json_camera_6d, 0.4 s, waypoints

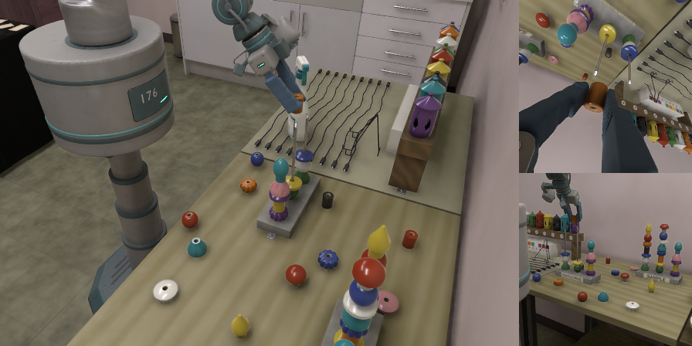R 86 -167 893, 56 71 42, 22 -62 76, 28. Base. Camera 731, 0 -78 -62
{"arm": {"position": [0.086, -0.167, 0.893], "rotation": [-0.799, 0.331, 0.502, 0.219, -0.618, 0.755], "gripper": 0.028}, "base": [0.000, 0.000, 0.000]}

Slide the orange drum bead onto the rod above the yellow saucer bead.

{"arm": {"position": [0.086, -0.054, 0.966], "rotation": [-0.799, 0.333, 0.501, 0.222, -0.611, 0.760], "gripper": 0.000}, "base": [0.000, 0.000, 0.000]}
